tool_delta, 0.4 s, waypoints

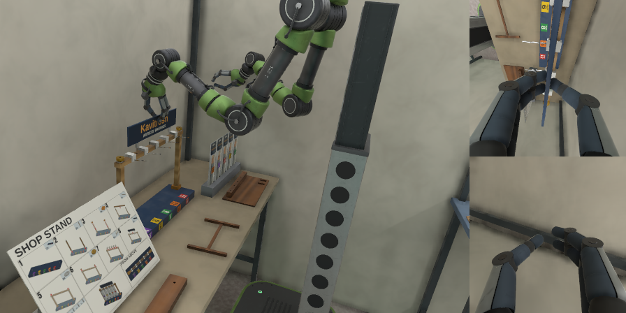R -67 305 1843, -93 31 20, -35 -91 -22, 13, tips 0 -16 146, 12 15 147, -12 15 147. L -256 376 1330, 15 97 17, -94 9 32, 1, tips 0 10 145, 12 -8 147, -12 -8 146. Base. Camera 794, 4 36 93, 99 -10 0

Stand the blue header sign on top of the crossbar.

R500500500500500500501t500500500i500500500m500500500 L504502508501501500499t500487494i500512495m500513494 B500500500
